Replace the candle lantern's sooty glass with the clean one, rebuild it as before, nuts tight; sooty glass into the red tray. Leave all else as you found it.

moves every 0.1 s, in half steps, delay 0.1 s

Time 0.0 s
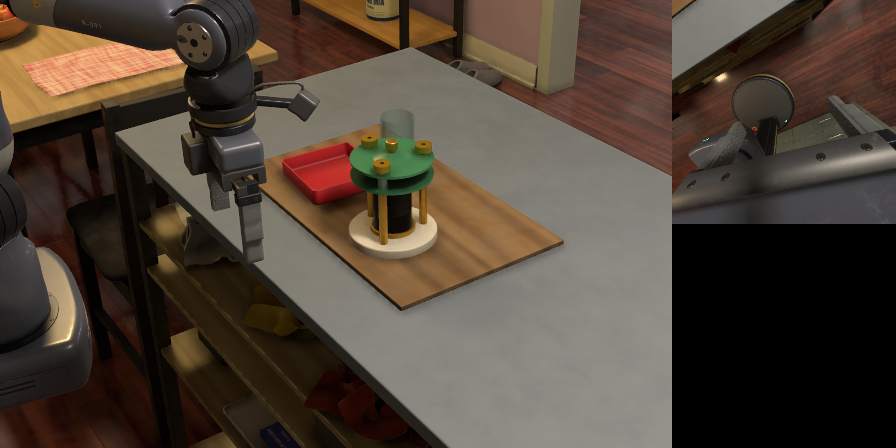C531 R462646489500600501536500407110e388572526

hold
B505500505
B518501518
B534503533
B545505544
B547505546
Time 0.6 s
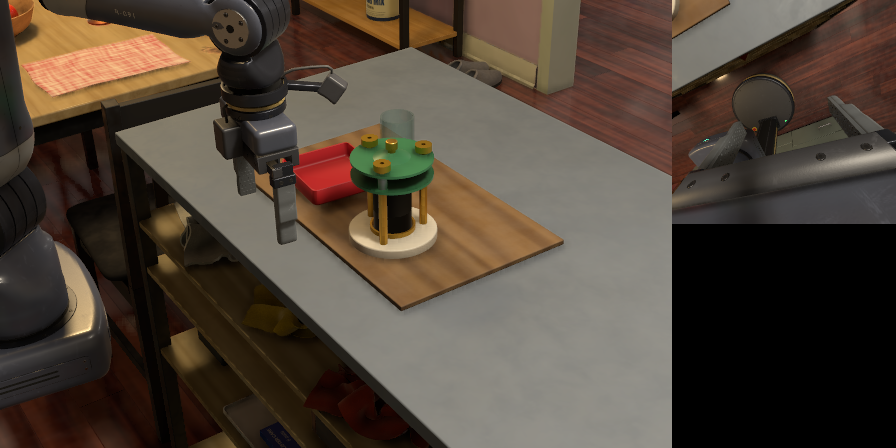C531 R473646500500600501543501409110e394572531

B541504540
B528503528
hold
hold
hold
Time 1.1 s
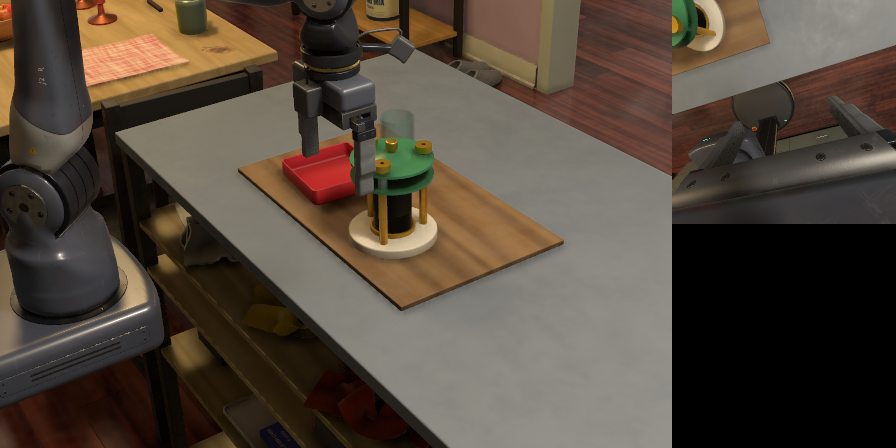C531 R489646521500600500552500414110e409572544

hold
hold
hold
hold
R501500522500510500500
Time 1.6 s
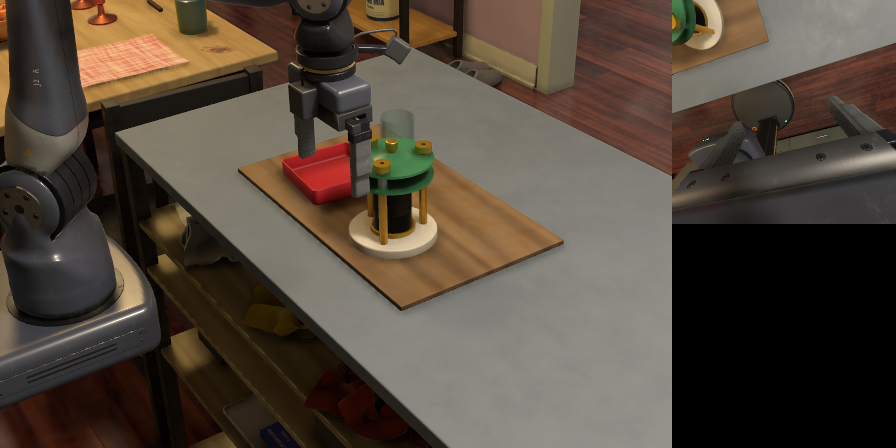C531 R489646520500600501552500414110e409572544

R507498547500520500500
R510498567500526500500
R511498575500530500500
R510498581500534500500
R510498581500534500500
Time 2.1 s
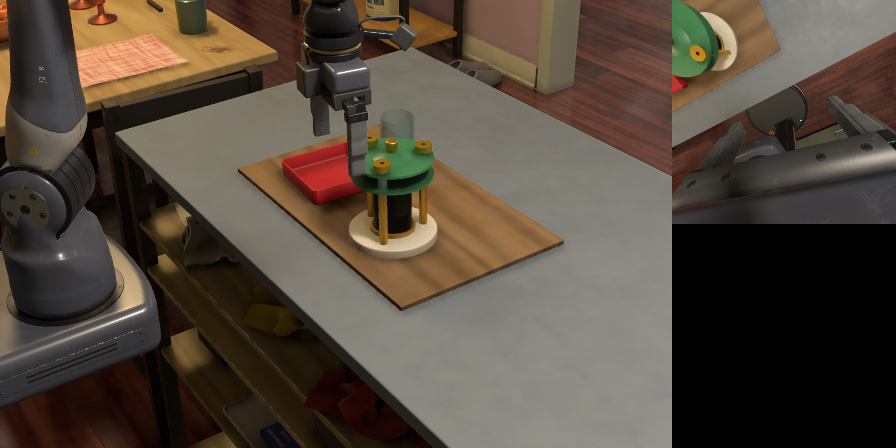C531 R491646535500600500532500405110e409571546

R512498581500534498500
R512498581502534498500
R512498581502534500500
R510498581500534500500
R510498581500534500500
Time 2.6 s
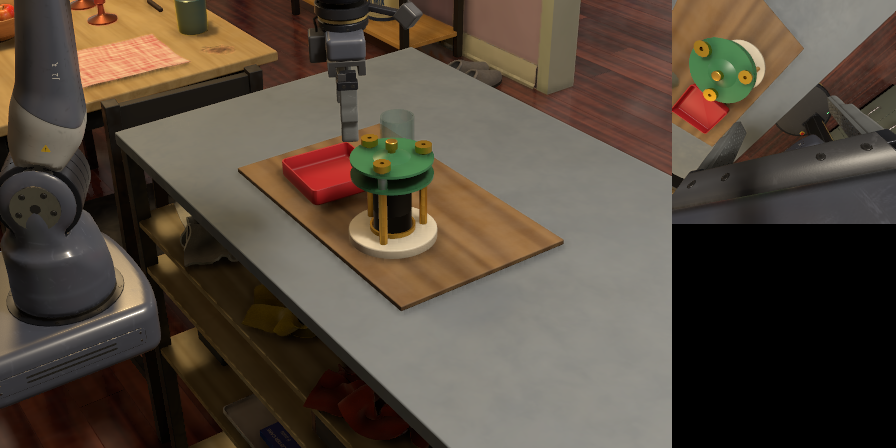C531 R494645555500600500503500400110e411572550

R512498581502534500500
R512498579502534500500
R511498575500532500500
R507498560500526500500
R504500542502518500500
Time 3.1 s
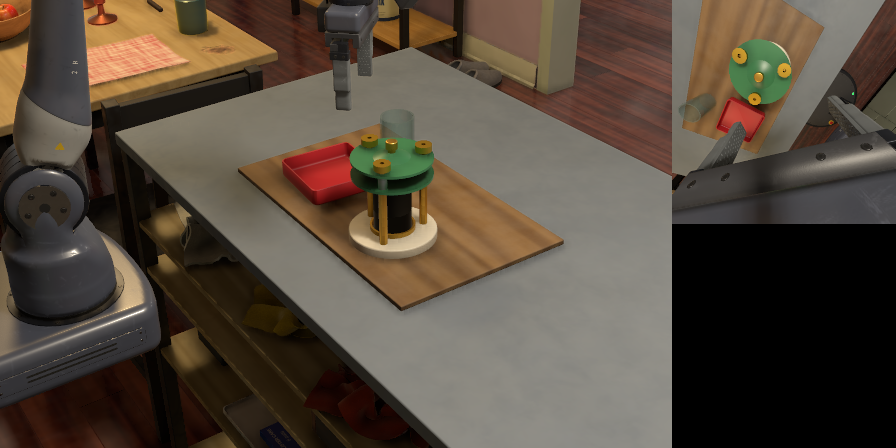C531 R497645579500600499470499405110e416573556

R503500520502510500500
R501500506
hold
hold
hold
hold
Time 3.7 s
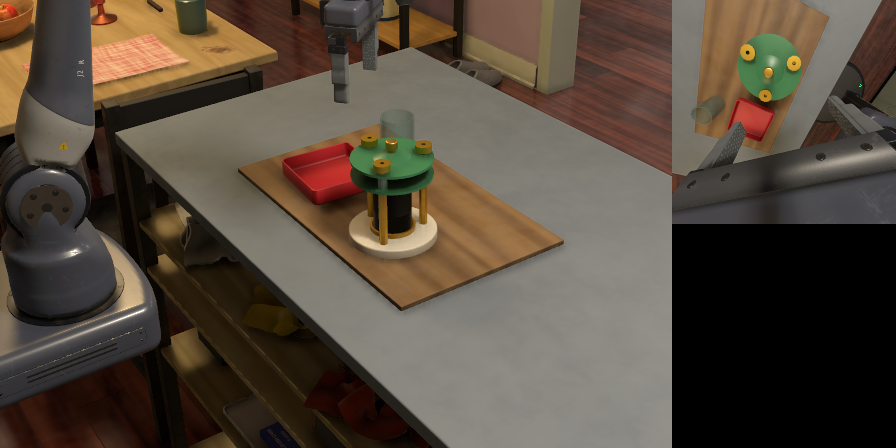C531 R498645583500600500464500407110e418574558

R497498496
hold
hold
hold
R503504491500514500460
R508508487500530500460
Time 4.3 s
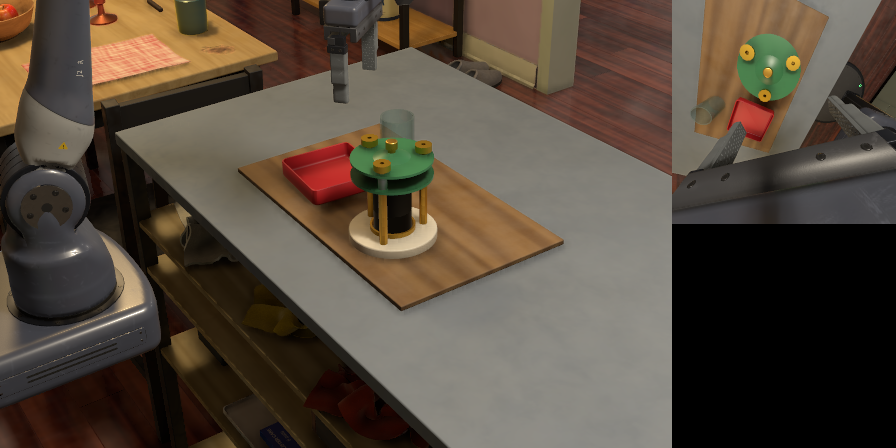C531 R498645583500600500463500407110e418574558

R510514484500536500460
R510516486500536498500
R508518487500534498500
R506518485500534500500
R508520485500536500460
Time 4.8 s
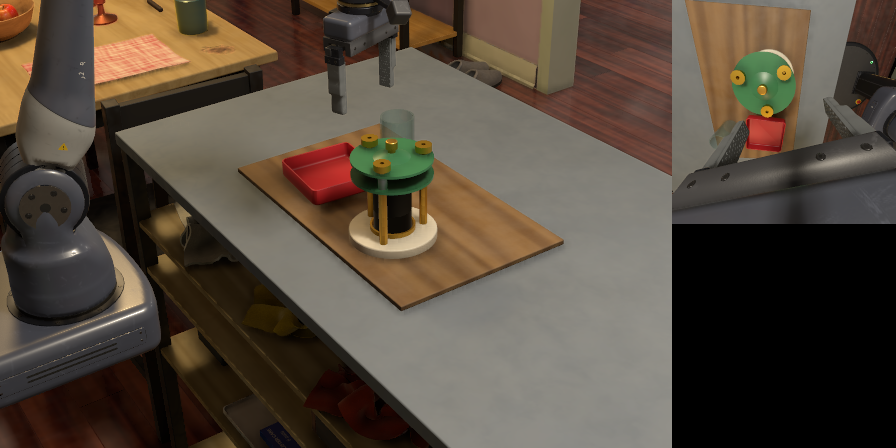C531 R500648579500600500437500422100e420575557

R508520487500536500460
R506520489500536500460
R506518489500536498462
R508518487500534498500
R508520487500536500500
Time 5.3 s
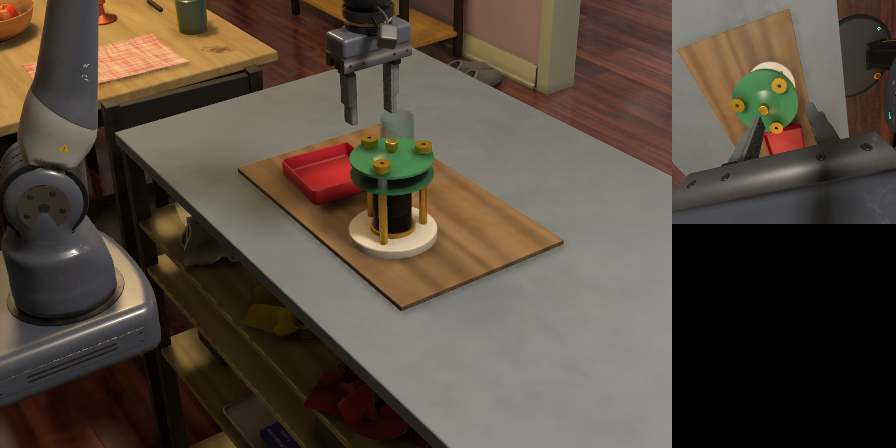C531 R503655576500600500413500451051e422576557

R506520489500536500500
R506520489500536500500
R506520489500534500500
R506520489500534500500
R504520489500536498500
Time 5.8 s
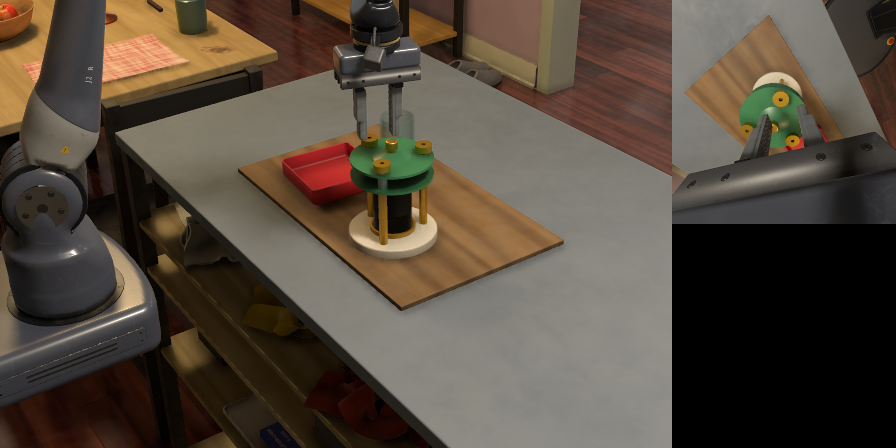C531 R505660573499600500402499479035e426577556

R504522489500534498500
R503524493500524500500
R500522498500514500500
R500512500
hold
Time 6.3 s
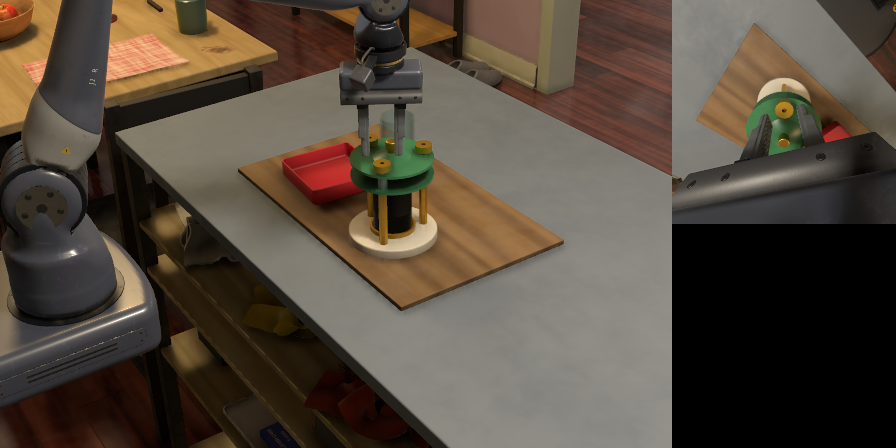C531 R506666571500600500400500505035e428578556

hold
R498498498
R498500498
R498512498
R498524498
R500526498502502500500
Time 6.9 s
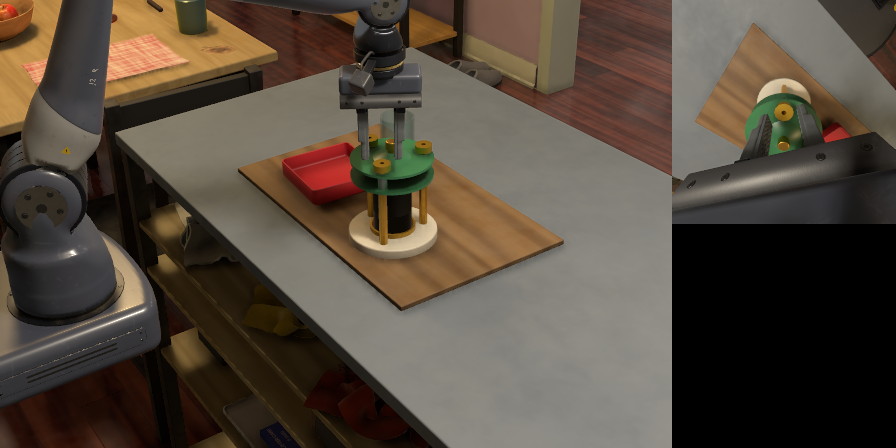C531 R506668571500600499400500505035e428578556

R498520498
R498510498500500500500
hold
R500500500
hold
hold
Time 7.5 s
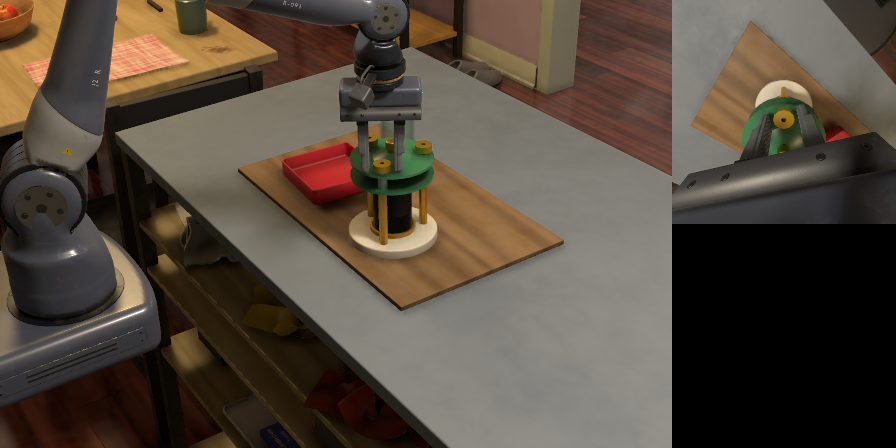C531 R506672571500600500400500506035e430579557

hold
R498498500500500500465
hold
R500498498
hold
hold
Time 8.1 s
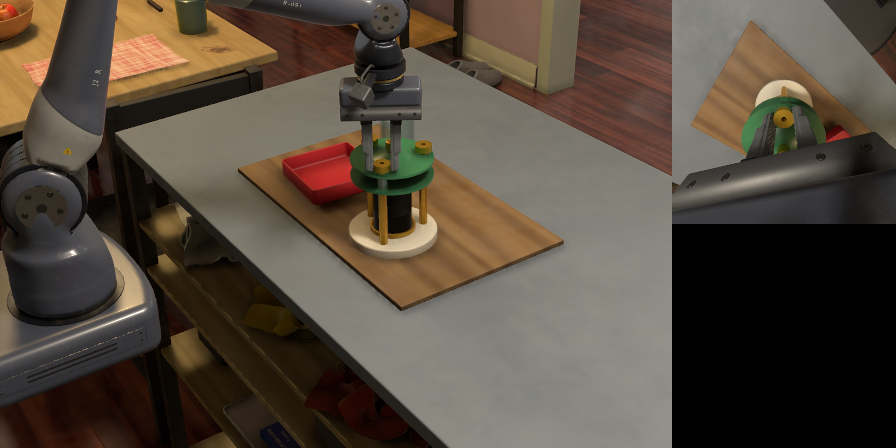C531 R506672571500600500400500506025e430579557

hold
R498498498500476500500
R498498498500434500500
R498498498500406500500
R500498498500398502500
R500498498500396502500
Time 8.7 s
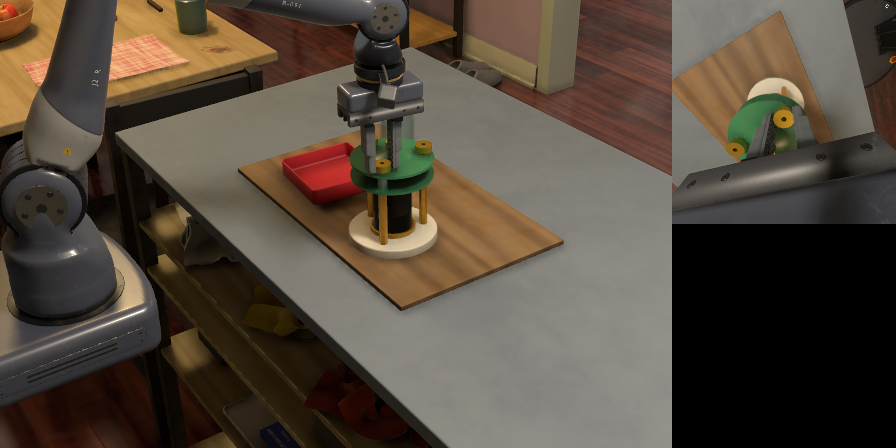C531 R506672571500600500410500456025e430578557

R500498498500394500500
R500498498500394500500
R500498498500396500500
R500498498500396500500
R500498498500394500500
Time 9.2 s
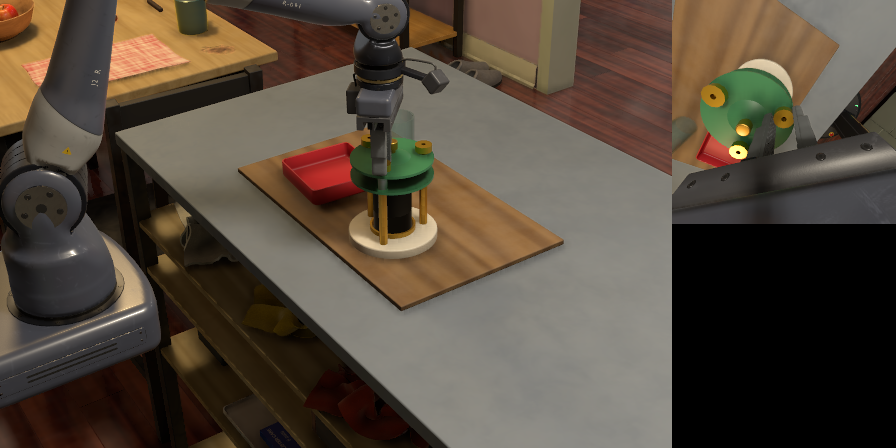C531 R505672571500600500477500403025e430579557

R500498498500394500500
R500498498498394500500
R500498500498394500500
R500498500500396500500
R500498500500396500500
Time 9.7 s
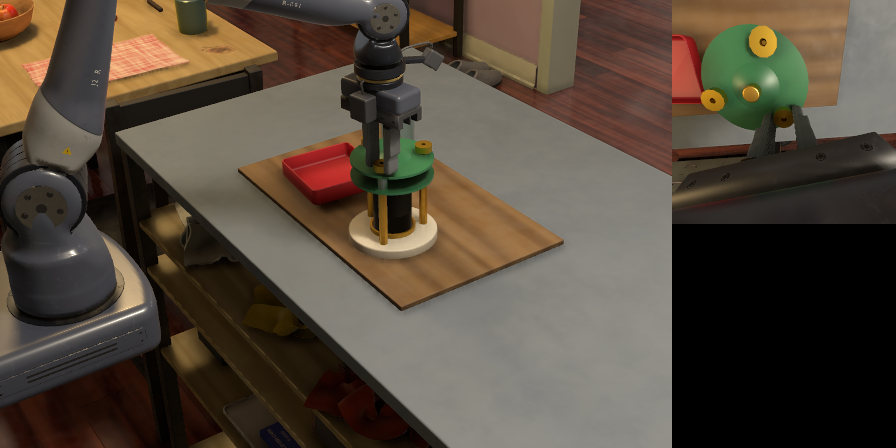C531 R506672571500600500575500434025e430579557

R500498500500396500500
R500498500500394500500
R500498500500394500500
R498498500500396502500
R498498500498394502500
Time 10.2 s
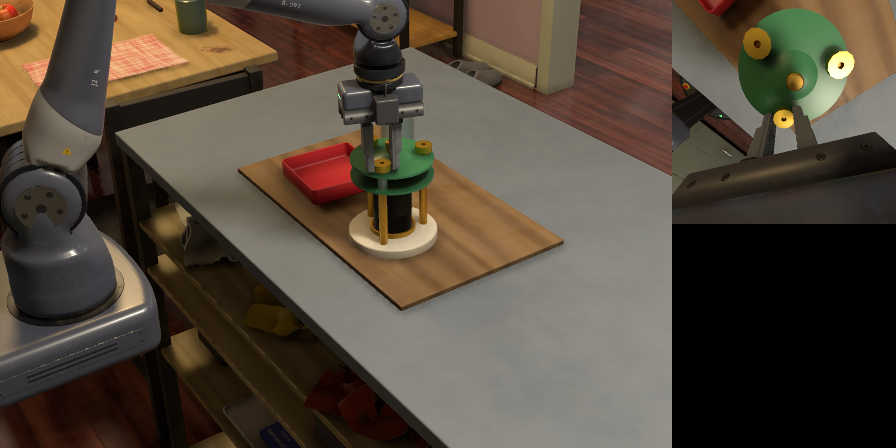C531 R506672571500600500597499526025e430578556

R498498500498394500500
R498498500500396500500
R498498500500394502500
R498498500500394502500
R498498498500418502500
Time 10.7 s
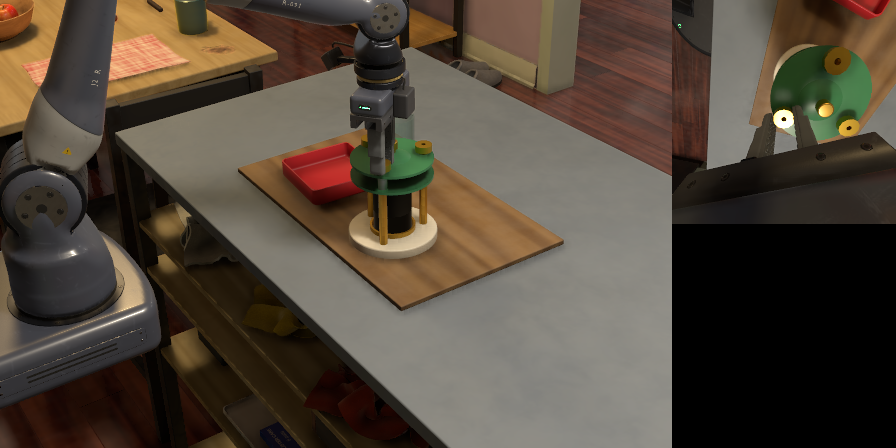C531 R506672571500600500532500595025e430578557

R498498498500462500500
R498498498500490500500
hold
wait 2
R498498500500500500510
R498498498500500500507
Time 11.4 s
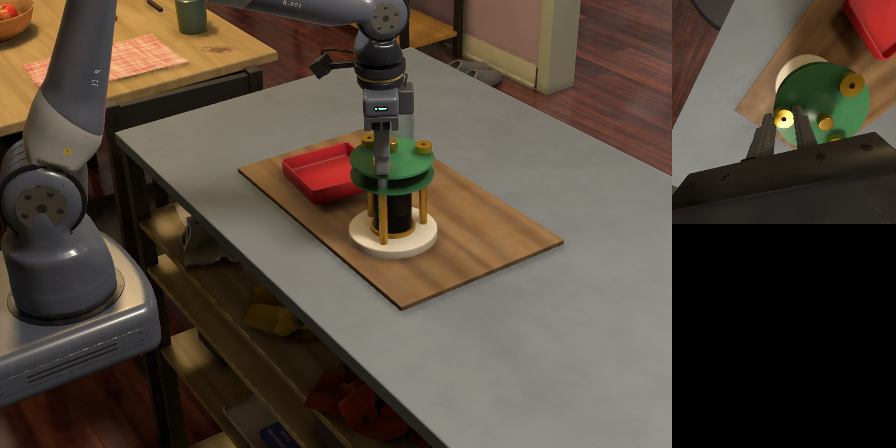C531 R506672571500600500505500600025e430578556

hold
hold
R500500500500508500500
R500500500500548500500
R498498500500588500500
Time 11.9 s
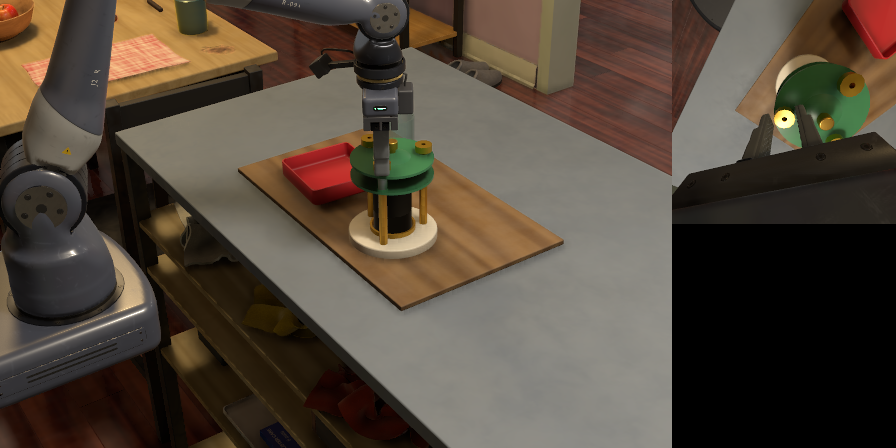C531 R506672571500600500507500600032e430578556

R498498498500608500500
R500498498500612500500
R500500500500612498500
R498500500500610498500
R498500498500612500500
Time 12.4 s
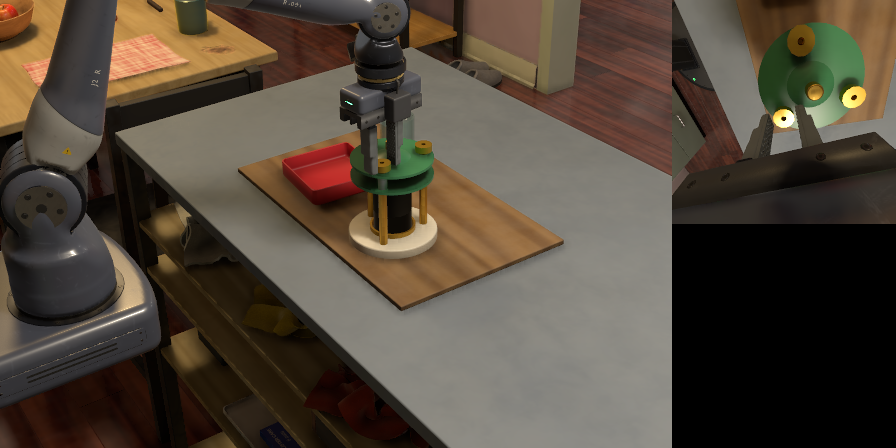C531 R506672571500600500585500552032e430579557

R500498498500612500500
R500498500500612500500
R498498500500612498500
R498500498500612498500
R498500498500612500500
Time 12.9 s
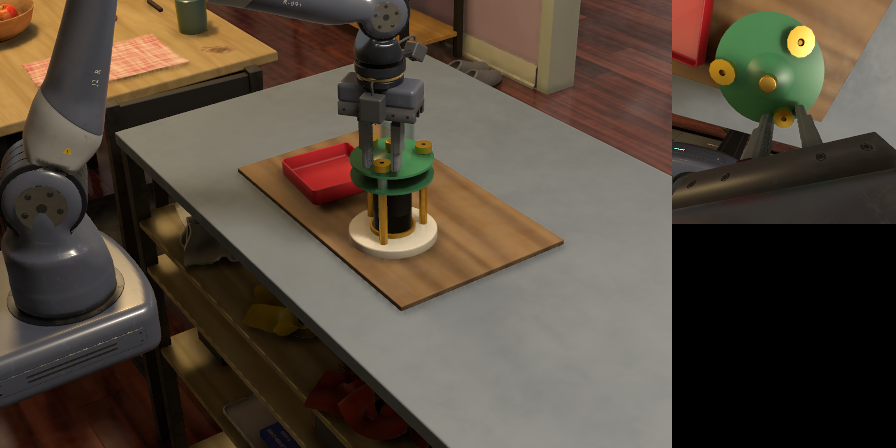C531 R506672571500600500588500452032e430578557

R500500500502612500500
R500498500502610500500
R498498498500612500500
R498500498500612500500
R500500500500612498500
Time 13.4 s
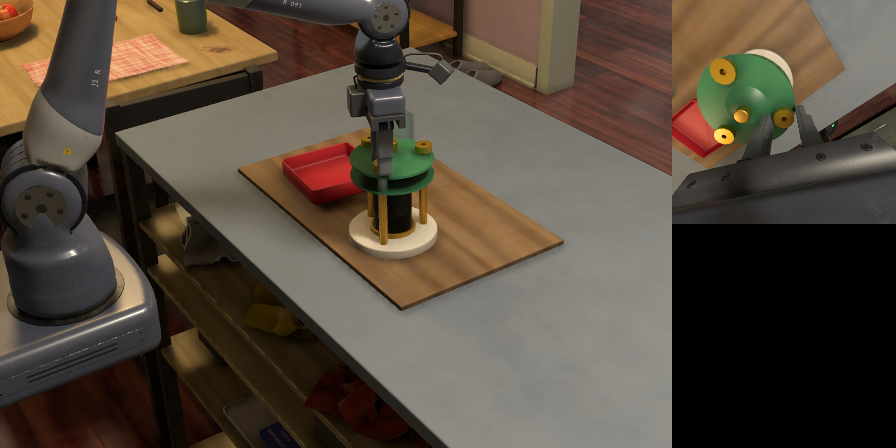C531 R506672571500600500503500400032e430579557

R500498500500612498500
R498498500500612500500
R498500498500612500500
R500500498500612500500
R500498498500612498500
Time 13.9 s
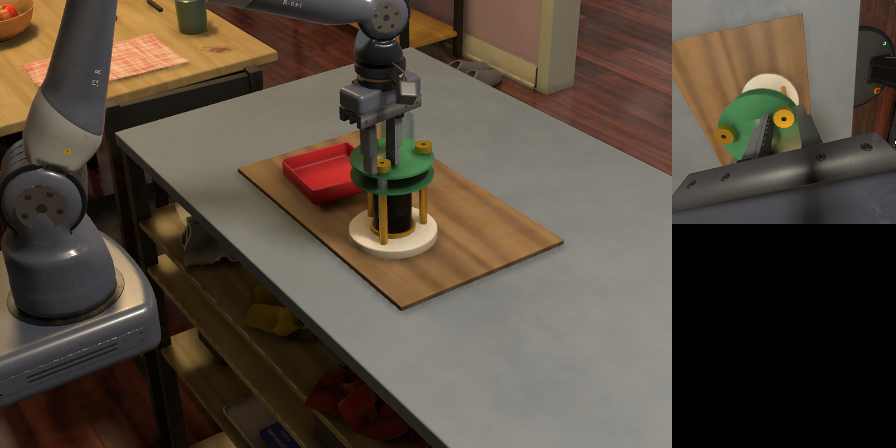C531 R506672571500600500415500448032e430579557

R498498500500610498500
R498500500500610498500
R500500498500612500500
R500498498502604500500
R498498500500566498500
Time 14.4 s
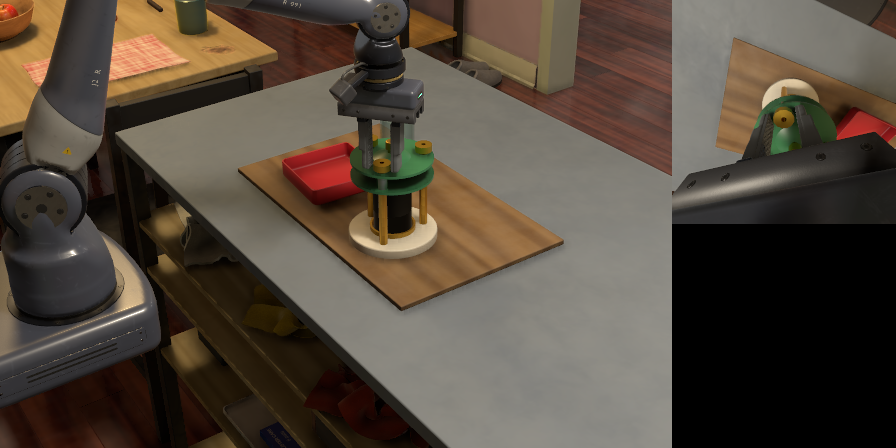C531 R506672571500600500407500538032e430579557

R498498500500524500500
R500500500500504500500
R500500498
R498500498500498500468
hold
